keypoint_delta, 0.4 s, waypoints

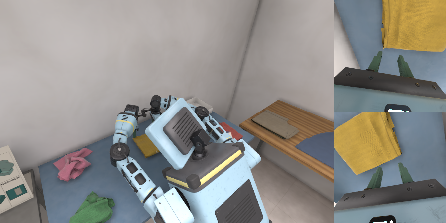R -74 815 969, -6 100 -5, -38 2 92, 44. L -214 819 893, -6 100 7, 37 9 -92, 44. Base. Camera 911, 1 57 82, 100 -2 0

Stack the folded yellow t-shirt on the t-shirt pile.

R556489466454498504506498514 L528489509464498500509498509 B500500500
